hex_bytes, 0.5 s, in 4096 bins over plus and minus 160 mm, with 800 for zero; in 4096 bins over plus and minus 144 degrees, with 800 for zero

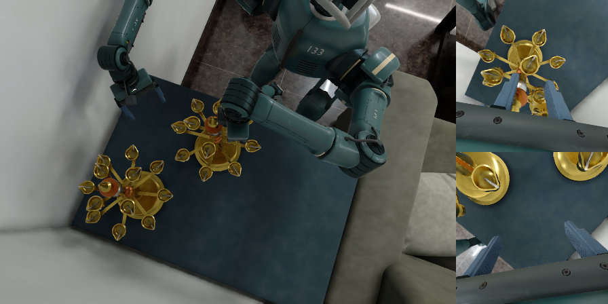R -257 922 331, 18 94 -29, -85 0 -53, 100. L 20 765 218, 0 100 0, 0 0 -100, 41. Base. Camera 1120, 0 98 20, 100 0 0

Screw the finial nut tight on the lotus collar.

80080080080080080016DCADA1AAF07FD80080146A800800800
